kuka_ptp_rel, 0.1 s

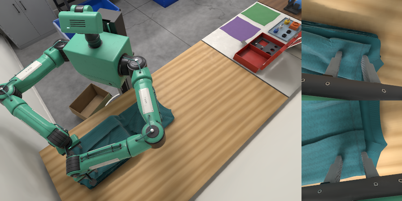R joints 95 12 -101 91 -86 80 17, 564 37 897, 0 0 -100, 87 -49 0, 40. L joints 91 36 -96 90 90 -85 -66, 645 189 898, 0 0 -100, 87 -50 0, 41. Torso joints 578. Base. Camera 652 604 1900, -46 -24 -86, -36 93 -7

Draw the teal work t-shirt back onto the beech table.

R: PTP_REL {A1 -0.10, A2 -0.04, A3 -0.06, A4 -0.05, A5 -0.09, A6 -0.07, A7 0.00}
L: PTP_REL {A1 -0.11, A2 -0.01, A3 -0.03, A4 -0.04, A5 -0.08, A6 0.09, A7 -0.02}
